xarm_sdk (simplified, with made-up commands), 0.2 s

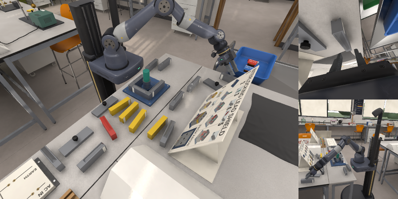R 733 298 75, 70 -7 -71, 9 100 -1, 40. Base. Camera 820 -595 644, -44 54 -72, 79 61 -3
arm.set_servo_cartesian([732.9, 298.1, 75.3, -179.3, 44.7, 175.2])
arm.set_gripper_position(308)
base.move(0.0, 0.0, 0.0)

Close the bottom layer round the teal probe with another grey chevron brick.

arm.set_servo_cartesian([733.5, 298.0, 71.2, -179.4, 44.8, 175.2])
base.move(0.1, 0.0, 0.0)
